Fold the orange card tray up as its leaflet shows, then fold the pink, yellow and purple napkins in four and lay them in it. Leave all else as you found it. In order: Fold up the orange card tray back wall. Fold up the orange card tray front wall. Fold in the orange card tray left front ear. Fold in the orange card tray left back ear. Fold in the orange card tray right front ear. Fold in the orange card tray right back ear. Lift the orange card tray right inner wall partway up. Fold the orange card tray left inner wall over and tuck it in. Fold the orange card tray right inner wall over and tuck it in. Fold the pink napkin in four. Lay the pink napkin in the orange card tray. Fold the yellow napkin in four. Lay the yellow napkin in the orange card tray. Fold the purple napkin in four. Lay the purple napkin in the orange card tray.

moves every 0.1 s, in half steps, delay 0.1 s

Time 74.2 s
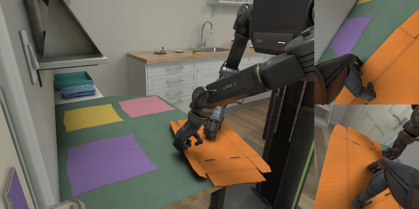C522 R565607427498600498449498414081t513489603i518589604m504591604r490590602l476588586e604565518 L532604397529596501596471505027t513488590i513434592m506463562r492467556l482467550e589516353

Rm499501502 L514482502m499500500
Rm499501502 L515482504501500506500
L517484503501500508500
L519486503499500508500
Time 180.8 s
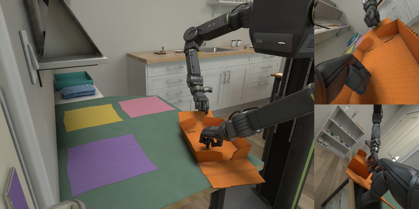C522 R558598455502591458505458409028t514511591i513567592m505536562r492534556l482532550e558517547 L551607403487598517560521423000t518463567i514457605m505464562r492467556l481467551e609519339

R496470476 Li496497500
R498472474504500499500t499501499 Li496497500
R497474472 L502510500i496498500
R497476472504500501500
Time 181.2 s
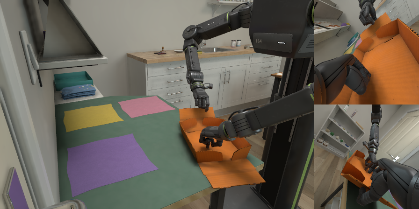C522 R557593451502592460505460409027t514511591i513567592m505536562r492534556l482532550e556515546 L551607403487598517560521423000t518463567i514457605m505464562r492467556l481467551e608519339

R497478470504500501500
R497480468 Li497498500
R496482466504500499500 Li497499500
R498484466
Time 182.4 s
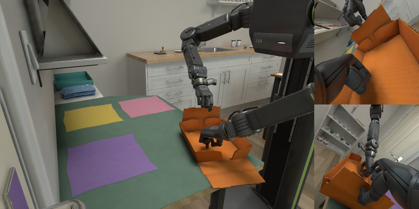C522 R556585434502594466505466406027t513512591i513567592m505536562r492534556l482532550e551518536 L551607404487598517559521423000t518463567i514457605m505464562r492467556l481467551e608519339

hold
R502500498 Li499503499
Li499503499
hold
Li499504499
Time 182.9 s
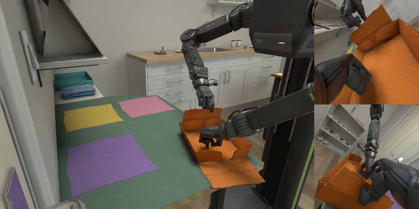C522 R556585432502594466505466406027t513512591i513567592m505536562r492534556l482532550e551520535 L551607404487598517560521423000t518463567i514458605m505464562r492467556l481467551e608519339

hold
R501500504 L504510499i499504498
R501500516
R498502527
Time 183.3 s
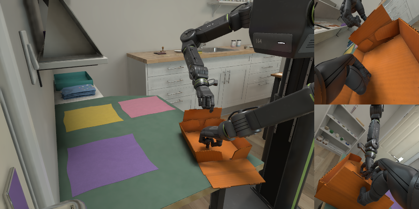C522 R556585432502594466505466406027t513512591i513567592m505536562r492534556l482532550e551520535 L551607404487598517560521423000t518463567i514459605m505464562r492467556l481467551e608519339

R499502533498500500500 Li499504499
R497504533
R497506533496500501500
R495510533t501499500
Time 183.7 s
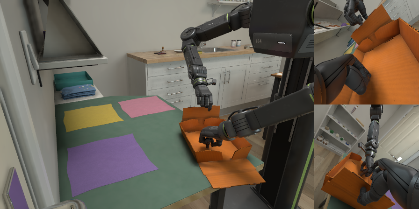C522 R556585437502594465505465406026t512512590i513567592m505536562r492534556l482532550e552517539 L551607404487598517560521423000t518463567i514458605m505464562r492467556l481467551e608519339

R495512533496500499500
R495512531 Li500505498
R497516531496500499500
R497518529 Li500506498
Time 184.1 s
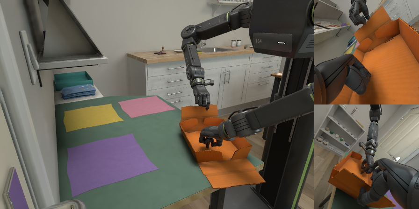C522 R555587443502593463504463407027t513512590i513567592m505536562r492534556l482532550e553514542 L551607404487598517560521423000t518463567i514458605m505464562r492467556l481467551e608519339

R499520529
R499520529498500500500
R498522527496500501500 Li500506498
R498524525 Li500506498
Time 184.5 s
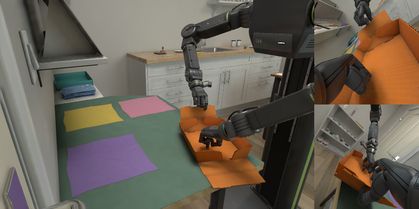C522 R554590448502592461504461408028t513511590i513567592m505536562r492534556l482532550e554513544 L551607404487598517560521423000t518463567i514458605m505464562r492467556l481467551e608519339

R498526523496498499500e495496495
R499522518e495498493 Li500506498
R500514510e495498493
Re497500496 Li500506498
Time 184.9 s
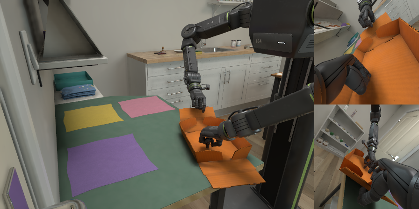C522 R554595452503591459505459409028t513511590i513567592m505536562r492534556l482532550e554513544 L551607404487598517560521423000t518463567i514459605m505464562r492467556l481467551e608519339

hold
Li500507498
hold
Li501507497
hold
Li501508497
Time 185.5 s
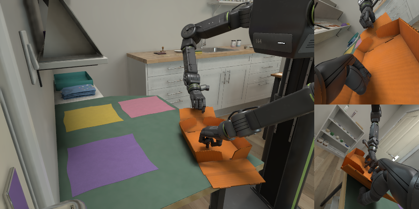C522 R554596453503591459505459409028t513511590i513567592m505536562r492534556l482532550e554513544 L551607404487598517560521423000t518463567i514459605m505464562r492467556l481467551e608519339

hold
hold
R502498498 Li501508497
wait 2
R502500498
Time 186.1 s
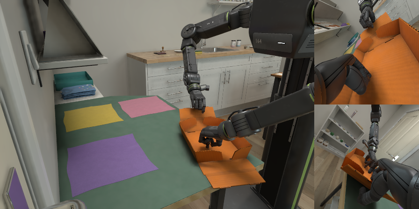C522 R554595453503591459505459409028t513511590i513567592m505536562r492534556l482532550e554513544 L551607404487598517560521423000t518463567i514459605m505464562r492467556l481467551e608519339

hold
R502500500 L506508497
R501494506 L506498497
R498486514500502502500 L506484497
R496474523502502502500 L502460500
R494464527504502501500 L500436502i499499500
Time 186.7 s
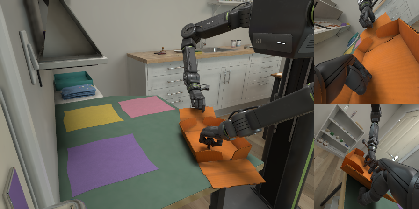C522 R553595453502591459505459409028t513511590i513567592m505536562r492534556l482532550e554512545 L551606403487598517560521423000t518463567i515464603m505464562r492467556l481467551e608518339

R493454521511500502500 L501424504i499497501
R495448505516500501500 L502424500500502500500i499496501
R493454483522500500500 L505438481502504502500i499496501
R496464462524502500500 L511454460507508503500i500499501
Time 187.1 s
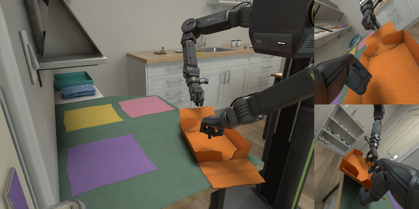C522 R552588457501593464505464407028t513511590i513567592m505536562r492534556l482532550e554505548 L551595404487598516560521422000t518463567i515462604m505464562r492467556l481467551e605506337

R498476450525504502500 L518474440509510503500
R498484441523504502500 L522484427509512505500i500499500
R498490440520506501500 L523490423507512505500i500498501
R498494440520504501500 L523492421507512507500
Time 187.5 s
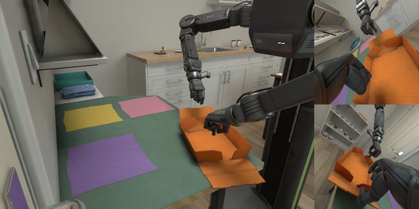C522 R551583450501597478503478403028t513511590i513567592m505536562r492534556l482532550e550502543 L553589395486597521555525420000t518463567i515461604m505464562r492467556l481467551e616506331

R498498440518506501500 L522494423507512507500i500499500
R500502441518504501500 L522496423509512505500
R501512443514504502500 L522500425509514505500
R503520447512504502500 L522506427511516506500
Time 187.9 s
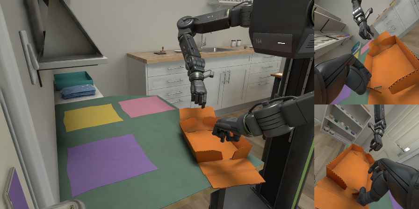C522 R550583440500599489500489401028t513511590i513567592m505536562r492534556l482532550e545504532 L556588382485595526548531418000t518463567i515460604m505464562r492467556l481467551e628509329

R505526448511504502500 L523518429511518506500
R506528450508504501500 L521530432513518506500
R506528450508502501500 L519538434513518506500
R506528450508502501500 L520540438513518506500
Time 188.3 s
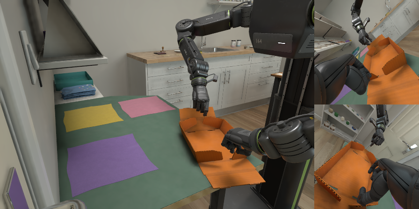C522 R550587431500600497498497400028t513511590i513567592m505536562r492534556l482532550e542508520 L560590369484592535538538416000t518463567i515460604m505464562r492467556l481467551e630512329

R505524457506502501500 L517534446511516506500
R505518467504502501500 L515526459509514505500
R503510483 L508514476
R503504493
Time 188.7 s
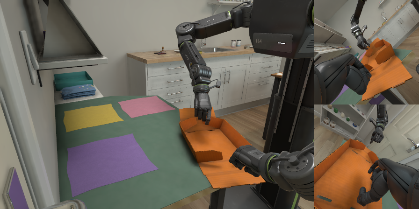C522 R551591423500600501497501400028t513511590i513567592m505536562r492534556l482532550e542512511 L563596359485589544528546416000t518463567i515460604m505464562r492467556l481467551e626519332

hold
hold
hold
hold
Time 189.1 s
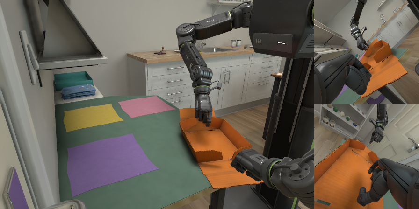C522 R551592421500600502497502400028t513511590i513567592m505536562r492534556l482532550e542512509 L563597358485588544527547416000t518463567i515460604m505464562r492467556l481467551e625520333

R501498504
R501498506
hold
R503500506
R503500504
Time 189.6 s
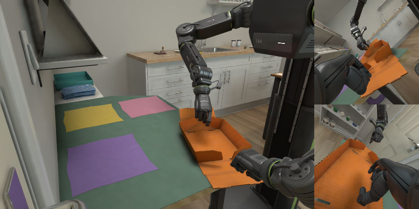C522 R551592422499600502497502400028t513511590i513567592m505536562r492534556l482532550e542512510 L563597358486588544527547416000t518463567i515460604m505464562r492467556l481467551e625520333

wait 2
Rt500500501i500501501
Rt501497506i500505507m500500508r500500502
Rt501491511i502513512m499507525r499500518l501498509
Rt499483512i502519511m498529539r497519541l500507530
Rt498482508i504516506m499546534r497549543l496532540
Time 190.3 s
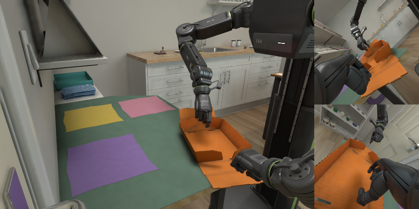C522 R551592422500600502497502400034t514508596i513573599m505536572r492533560l482532552e542512510 L563597358486588544527547416000t518463567i515460604m505464562r492467556l481467551e625520333

Rt501487502i504508501m499542518r499551528l493555526
Rt500494499m500529504l494545509
Ri501501500m500514500r501515499l498525496
Rr500509499l500510496
